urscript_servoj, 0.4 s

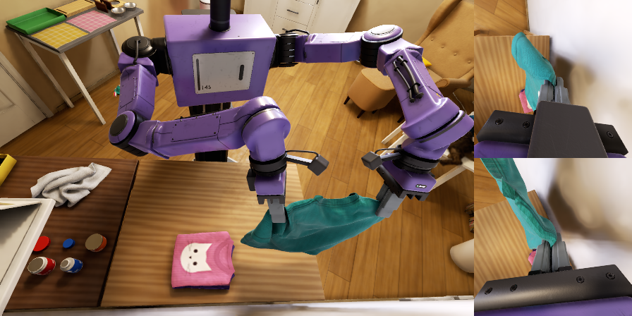R joints 82 11 124 79 -88 -116 -150, 625 11 446, 50 19 -84, 80 -47 37, 7. L joints 123 38 63 72 -46 -84 121, 668 251 449, 39 -10 -92, 85 -36 40, 6. Torso joints 809. Base. Camera 743 -157 883, -52 22 -82, 25 96 10
servoj([1.4365, 0.1864, 2.1630, 1.3857, -1.5303, -2.0182, -2.6130]) # right
rq_move(236) # right
servoj([2.1500, 0.6700, 1.1031, 1.2568, -0.8083, -1.4622, 2.1151]) # left
rq_move(237) # left
set_torso([0.809])
set_base([0.000, 0.000, 0.0000])

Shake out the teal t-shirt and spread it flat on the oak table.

servoj([1.5067, 0.1171, 2.1202, 1.0647, -1.6121, -1.7998, -2.8872]) # right
servoj([1.9930, 0.4123, 1.1373, 0.7981, -0.7303, -1.4808, 1.9385]) # left
rq_move(240) # left
